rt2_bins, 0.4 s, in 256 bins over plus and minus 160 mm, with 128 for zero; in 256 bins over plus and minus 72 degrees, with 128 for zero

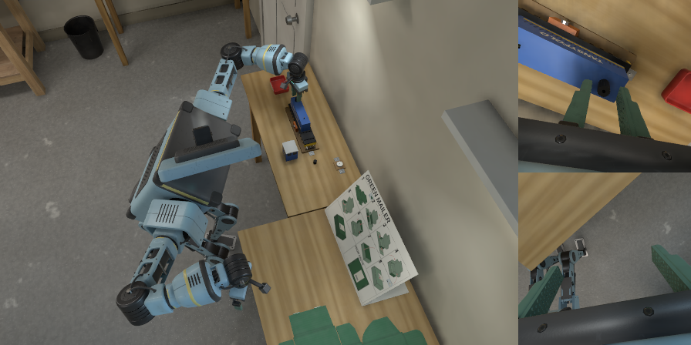R 349 -421 270, 0 0 -100, 0 -100 0, 110. L 381 539 138, 0 0 -100, -64 77 0, 32. Base. Camera 535 -773 1645, -14 50 -86, 98 20 -4

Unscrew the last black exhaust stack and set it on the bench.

0 128 128 128 128 128 128 0 128 128 116 128 128 128 182 128 128 128
